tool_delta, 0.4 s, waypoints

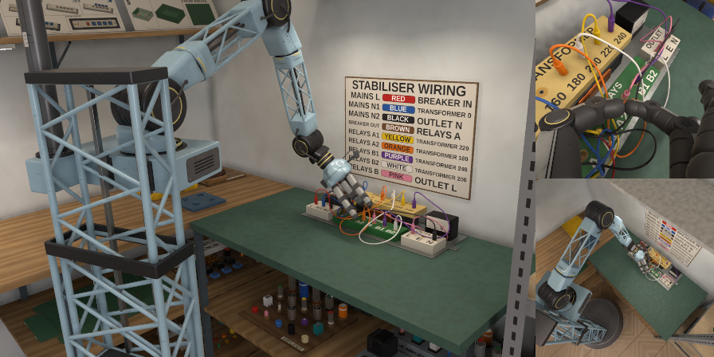R 298 567 1552, 65 70 -30, -28 -14 -95, 0, tips 0 -12 157, 30 108 169, 0 9 160, -30 107 169. Camera 1505, -1 29 96, 100 5 0

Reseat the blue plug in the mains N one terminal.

R493500507500500500500t500501500i500504498m500499499r500502498
